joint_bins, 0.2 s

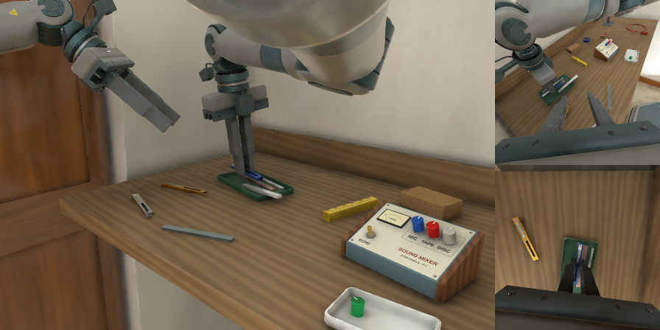R joints 77 23 -72 57 64 -94 -1, 803 -273 39, 7 -12 -99, 52 -84 14, 13. L joints 74 15 -67 74 -78 66 -44, 695 -135 160, -7 -74 -67, -100 9 0, 50. Torso joints 659. Camera -44 -266 292, 96 -2 -28, -2 -100 0

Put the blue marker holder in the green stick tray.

127 129 128 129 128 129 128 0 128 128 128 128 128 128 128 100 128
